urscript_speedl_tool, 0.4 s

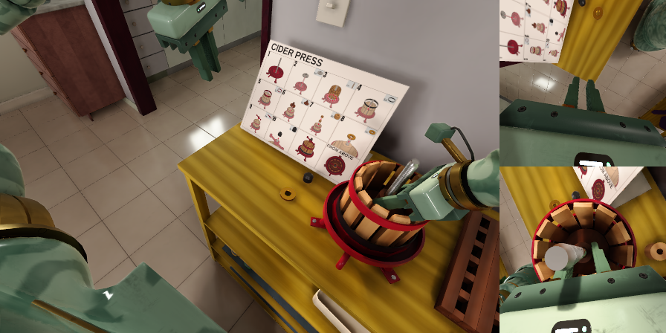R 269 385 255, -27 86 42, 84 0 54, 33. L -71 200 407, 14 97 21, -52 25 -81, 15. Base. Camera 1331, 0 75 66, 100 0 0

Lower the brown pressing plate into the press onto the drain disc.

speedl(in_tool([-0.001, 0.000, 0.002, 0.02, 0.01, 0.01]), a=5) # right
rq_move(142) # right
speedl(in_tool([0.000, 0.000, 0.000, 0.00, 0.00, 0.00]), a=5) # left
rq_move(221) # left
set_base([0.000, 0.000, 0.000])
